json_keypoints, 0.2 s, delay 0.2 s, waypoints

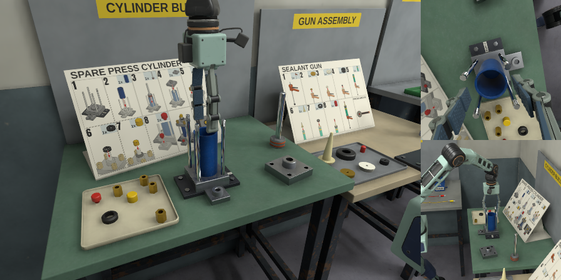R 509 212 182, 1 0 -100, -100 6 -1, 72. Base. Camera -9 458 400, 80 -40 -44, -45 -89 -1
{"arm": {"points": [507.9, 212.7, 301.7, 554.3, 209.5, 182.0, 463.0, 215.0, 181.4]}, "base": [0.0, 0.0, 0.000]}

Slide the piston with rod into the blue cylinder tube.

{"arm": {"points": [508.1, 213.5, 302.7, 554.0, 209.6, 182.8, 462.7, 216.0, 182.6]}, "base": [0.2, 0.0, 0.000]}
